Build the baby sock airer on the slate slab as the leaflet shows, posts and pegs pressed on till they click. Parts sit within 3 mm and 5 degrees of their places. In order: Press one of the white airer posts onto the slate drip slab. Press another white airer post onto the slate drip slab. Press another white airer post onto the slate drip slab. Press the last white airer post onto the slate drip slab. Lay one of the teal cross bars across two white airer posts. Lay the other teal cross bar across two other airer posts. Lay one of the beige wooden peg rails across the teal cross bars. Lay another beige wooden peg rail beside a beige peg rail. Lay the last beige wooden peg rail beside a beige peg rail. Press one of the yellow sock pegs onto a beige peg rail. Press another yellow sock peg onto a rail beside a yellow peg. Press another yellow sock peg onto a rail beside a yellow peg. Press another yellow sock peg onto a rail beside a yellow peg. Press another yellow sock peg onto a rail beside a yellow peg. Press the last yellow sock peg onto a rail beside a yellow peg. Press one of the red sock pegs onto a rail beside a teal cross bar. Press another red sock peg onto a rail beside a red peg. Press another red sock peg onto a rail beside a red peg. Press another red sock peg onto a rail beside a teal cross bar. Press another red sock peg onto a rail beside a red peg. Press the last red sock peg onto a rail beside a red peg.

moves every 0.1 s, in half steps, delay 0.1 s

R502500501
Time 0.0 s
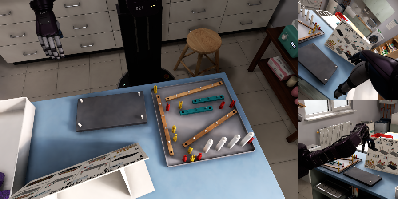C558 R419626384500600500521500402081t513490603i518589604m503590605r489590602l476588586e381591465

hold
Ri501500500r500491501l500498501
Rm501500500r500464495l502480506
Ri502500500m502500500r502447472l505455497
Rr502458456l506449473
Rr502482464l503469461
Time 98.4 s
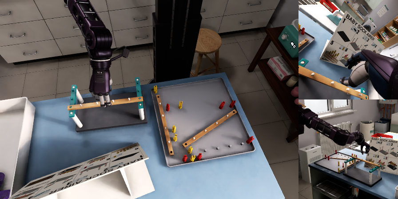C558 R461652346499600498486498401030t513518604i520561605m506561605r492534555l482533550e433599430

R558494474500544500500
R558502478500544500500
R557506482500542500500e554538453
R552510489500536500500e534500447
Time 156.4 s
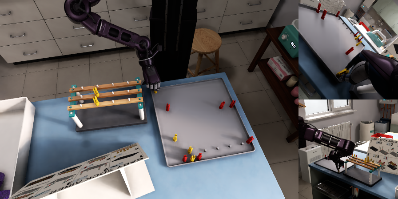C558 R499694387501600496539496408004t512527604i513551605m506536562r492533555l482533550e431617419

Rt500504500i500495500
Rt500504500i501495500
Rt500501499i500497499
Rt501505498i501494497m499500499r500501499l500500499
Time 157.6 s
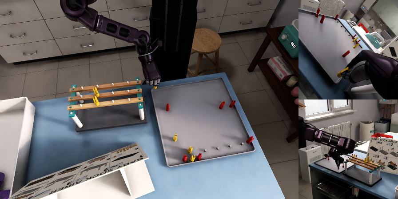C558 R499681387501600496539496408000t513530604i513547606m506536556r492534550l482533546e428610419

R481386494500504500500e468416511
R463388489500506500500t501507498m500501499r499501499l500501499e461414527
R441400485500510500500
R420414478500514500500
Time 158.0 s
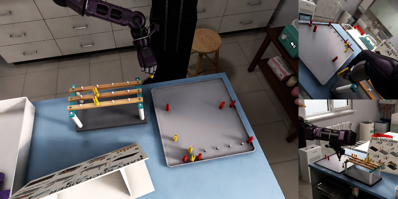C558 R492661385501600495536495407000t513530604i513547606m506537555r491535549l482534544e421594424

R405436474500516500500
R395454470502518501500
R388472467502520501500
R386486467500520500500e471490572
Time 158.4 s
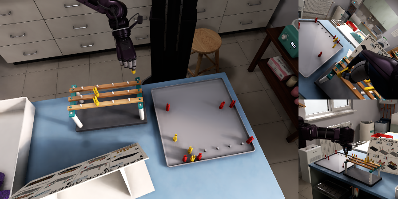C558 R472651380501600496525496403000t513530604i513547606m506537555r491535549l482534544e412587439

R386498467500520500500e477494562
R392508469500518500500e481500551
R402516471500518500500e491506533
R419522476499514502500
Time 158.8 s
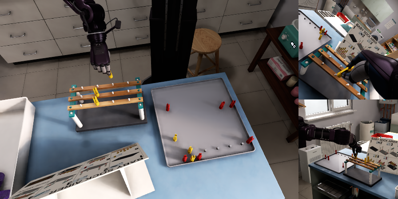C558 R451652374501600496513496401000t513530604i513547606m506537555r491535549l482534544e408587449

R440522482499512502500
R461522490
R481516494499504502500
hold
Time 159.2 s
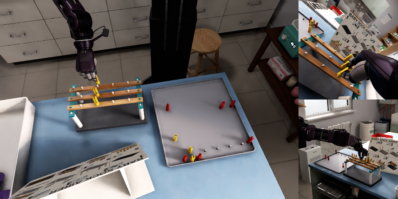C558 R442656371501600496507496400000t513530604i513547606m506537555r491535549l482534544e408588450

hold
hold
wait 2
R501500503498500499500
R503500503494500500500
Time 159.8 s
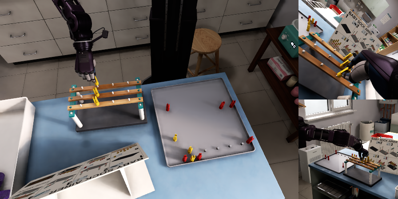C558 R442656371500600495507495400000t513530604i513547606m506537555r491535549l482534544e408588450

R503502503492500499500
R504506502
R502510501
R502512501
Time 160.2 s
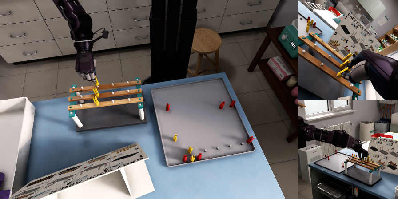C558 R442657371501600492507492401000t513530604i513547606m506537555r491535549l482534544e407589451

R502512501
R502510501
R502510501
R502510501
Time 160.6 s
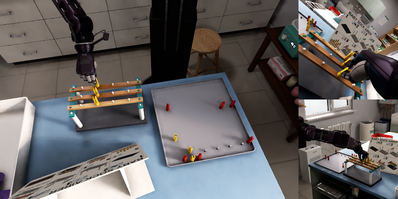C558 R442660371501600492507492401000t513530604i513547606m506537555r491535549l482534544e407590451

R503512499
R503512499
R502514501
R502516501
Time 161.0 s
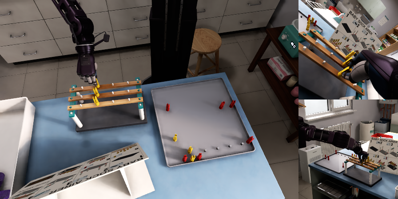C558 R442662371501600492507492401000t513531604i513547606m506537555r491535549l482534544e408591450

R502512501
R502516501
R503520499
R503524499
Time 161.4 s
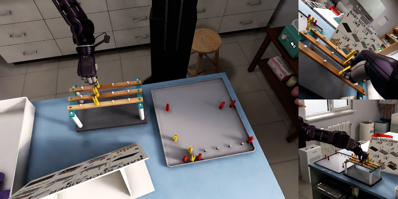C558 R442662371501600491507491401000t512531604i514546606m506537555r491535549l482534544e408591450

R502502496500500500500
R501502498502500501500
hold
hold
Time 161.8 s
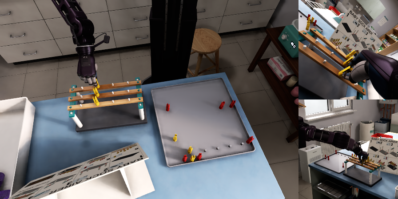C558 R442662371501600491507491401000t512531604i513547606m506537555r491535549l482534544e408591450

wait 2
R502502501t501506498r500501499l500501500
Rt500503499i500497499
R502500501t500499500i500501500r500499500l500499500
R504496502t500498500i500502500r500499501l500499500
R502492501t500496500i499504500
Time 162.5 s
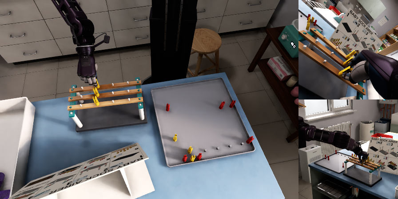C558 R442662371501600491507491401001t512529604i513548606m506537555r491535549l482534544e408591450

R502488501t500488500i499513499m500500502r500500502l500500501
R502482501m500499504r500499504l500500503
R504470502t501493501m500500504
R504460502i500503500m500501503r500500504l501498503
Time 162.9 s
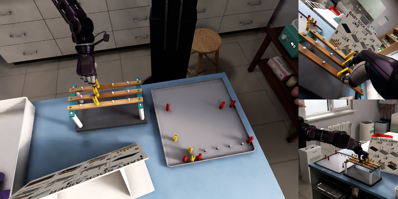C558 R442659371501600491507491401018t512519604i512560605m506537558r491534552l481534546e407590451

R502450501m500500504r500500502l501499503
R502448501r500500502
R502456501
R504468502i500499500r500500501l500500501
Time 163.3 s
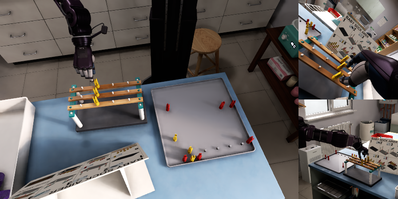C558 R442650371501600491507491401018t513518605i513561605m506537562r491534555l482533549e407588454

R502484501
hold
hold
hold
hold
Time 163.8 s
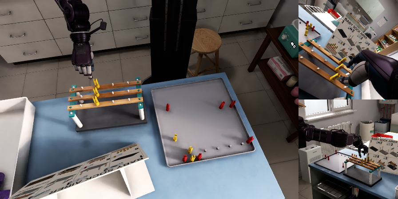C558 R442648371501600491507491401018t513518605i513561605m506537562r491534555l482532550e407588454

hold
B500500503
B501502513
B502504528
B504506544
B505508557
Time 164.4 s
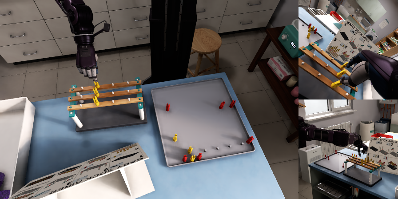C558 R451647365501600491514491401018t513518605i513561605m506537562r491534555l482532550e410588445

B505509566
B505510572
B506510577
B506511577
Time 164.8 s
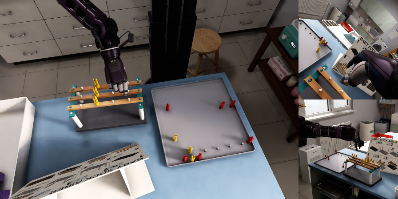C558 R480648350503600492534491406018t513518605i513561605m506537562r491534555l482532550e424588421

B506510574
B505510568
B505508559
B504507547
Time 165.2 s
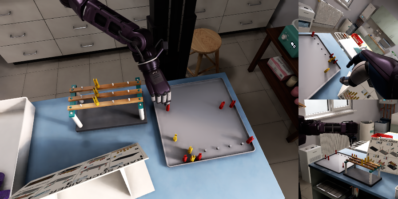C558 R511648342504600493551492415018t513518605i513561605m506537562r491534555l482532550e442588400

B503504533
B501502518
hold
hold
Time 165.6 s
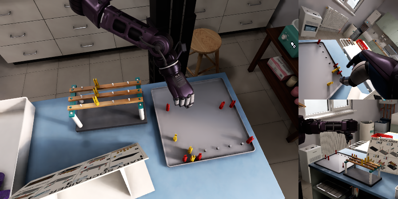C558 R521648340505600493557492418018t513518605i513561605m506537562r491534555l482532550e449588394

hold
hold
hold
R504498502
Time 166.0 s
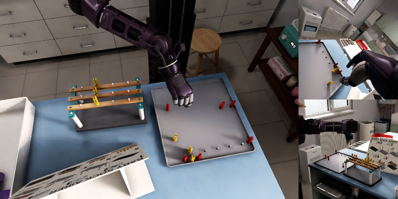C558 R521648340505600493556491418018t513518605i513561605m506537562r491534555l482532550e449588394

hold
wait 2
R501512498500494500500t500504499i500496500
R500530494500486500500t500506499
R497554486502476501500t500503500
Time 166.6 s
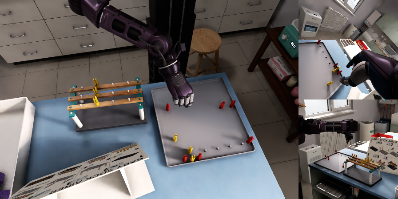C558 R521649340505600493558491419015t513520604i513559605m506537562r491534555l482532550e449588394

R498572480503468503500t500503500i500497500
R495588474503460503500t500499500i500501500
R495592474501458503500i500500501e540524465
R494588472499460502500t500499500i500501500e535542473
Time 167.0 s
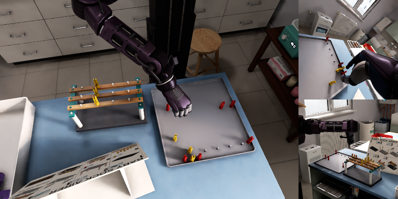C558 R520663336505600497575494434012t513523604i513557605m506537562r491534555l482532550e455591388

R495582474499462502500i500499500e532568479
R496578479499464502500e532578485
R497572481500466500500
R497558486500472500500
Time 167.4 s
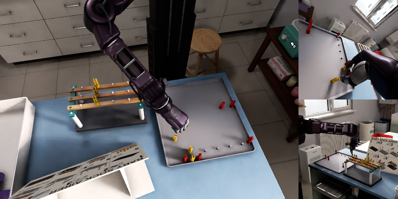C558 R519679331504600498589495454012t513522604i513557605m506537562r491534555l482532550e461604385

R499542491500480500500
R502522496497488501500
hold
hold
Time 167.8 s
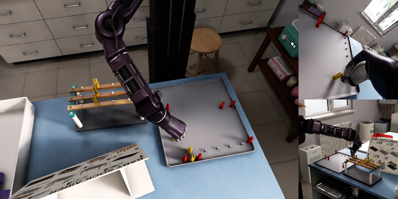C558 R518687329504600499594495466012t513522604i513556605m506537562r491534555l482532550e465610384

R501498503500500500500
hold
hold
R499522502t500505500i500495500
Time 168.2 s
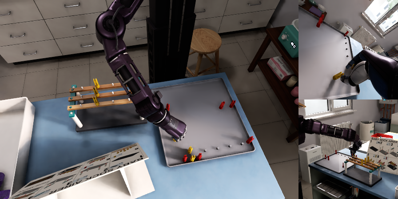C558 R518687329504600498594495466012t513522604i513556605m506537562r491534555l482532550e465610384

R499544502
R499548502i500494500
R502532501t500504500i501494500
R502516501t500504500i501494500
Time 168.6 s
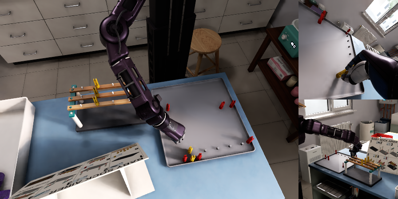C558 R518694328504600499594495466005t513527604i513551606m506537562r491534555l482532550e468615384

R501506503t500504500i501494500
Rt500504500i501494499
Rt500503499i501495498
Rt501507497i501492496m500500498r500500498l501501498
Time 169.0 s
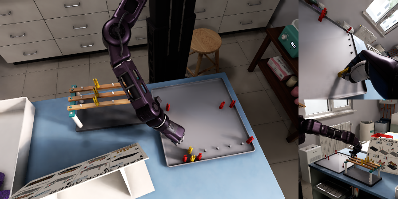C558 R518695328504600498594495466000t513529605i514546606m506537562r491534555l482532550e468616384

Ri501493497m500500497
Rt501509498i501492498r500500497l501500498
R502490501m500500497l500500498
R502474501i501491497r500500498l500500498
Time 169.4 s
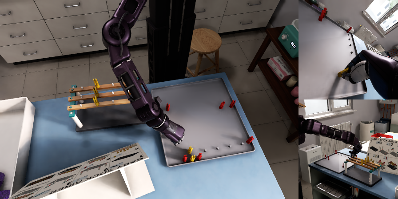C558 R518695328504600499594495466000t513530604i514546606m506537559r492534553l483533548e468616384

R498452504500502500500
R491430507500506500500m500500497r500500498l500500498e461446506
R476414512500514500500e446430515
R455408521500526500500
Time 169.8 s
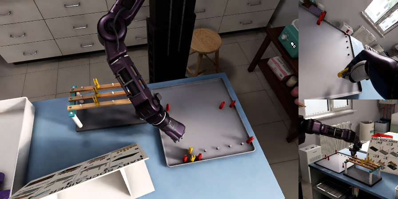C558 R517686329504600498593495463000t513530605i514546606m506537556r492534551l482533545e462607385

R439414529500534500500r500501498l500501499
R430426534500538500500
R428436533502542501500
R430446534503542499500
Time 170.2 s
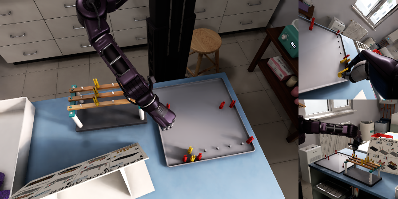C558 R505670334503600497582495444000t513530605i514546606m506537555r492535549l482534544e447595396

R430452534503542499500
R428458533500542500500
R429462532500542500500
R429466532500542500500
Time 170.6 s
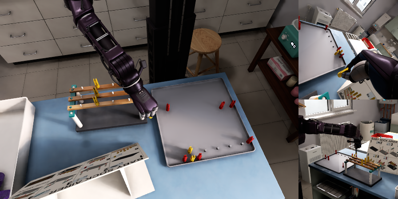C558 R490661340503600496564495423000t513530605i514546606m506537555r492535549l482534544e437592410

R429470532502542501500
R429474532502542501500
R429478532500542500500e478500569
R427482531500542500500e481506568
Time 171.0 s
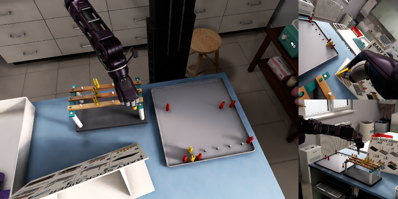C558 R476656346502600496540496408000t513530605i514546606m506537555r492535549l482534544e432591424

R430488530500540500500
R432494529502538501500
R447504524502530501500
R465514516502522501500
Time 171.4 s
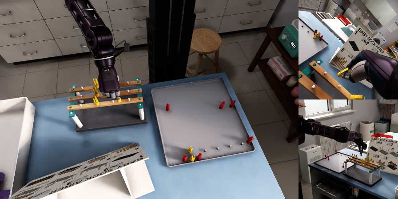C558 R463654351501600496514496401000t513530605i514546606m506537555r492535549l482534544e429592435

R483516510499512502500
hold
hold
R503500499
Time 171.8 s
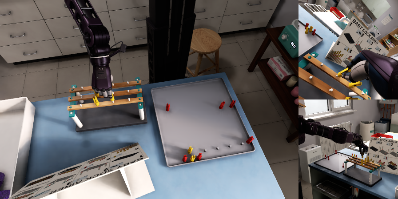C558 R459656353500600495507495400000t513530605i514546606m506537555r492535549l482534544e429592436

hold
R503500499502500501500
R503500499504500500500
R503502497505500498500
R503506497505500498500
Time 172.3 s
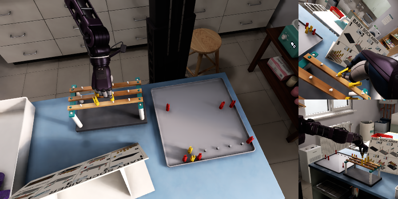C558 R459656353501600497507497400000t513530605i514546606m506537555r492535549l482534544e429592435

R503508499
R502510501
R502512501
R502512501
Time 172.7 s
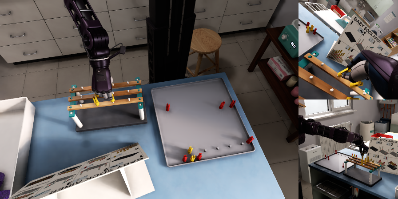C558 R459658353501600499507499400000t513530605i514546606m506537555r492535549l482534544e429592434

R503512499
R503510499
R504510500
R504512502
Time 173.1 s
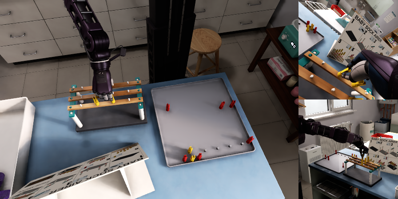C558 R459660353501600499507499400000t513530605i514545606m506537555r492535549l482534544e430592433

R504512502
R502514501
R502518501t501509497i501492498m500501499r500501499
R501520498
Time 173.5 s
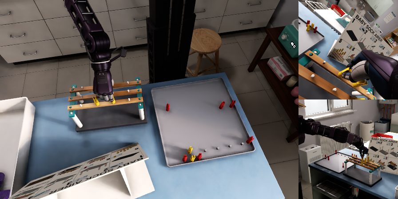C558 R459661353501600498507498400000t512530605i514546606m506537555r492535549l482534544e430592432

R500520500
R500524500
R502502496500500500500i501491497
R501502498502500501500
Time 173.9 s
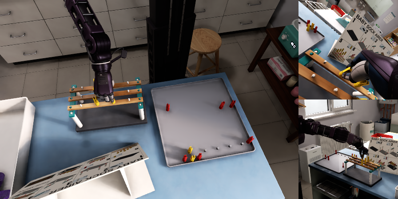C558 R459662353502600498507497400000t512530604i514545606m506538554r492536548l482534544e430592432

hold
hold
hold
hold
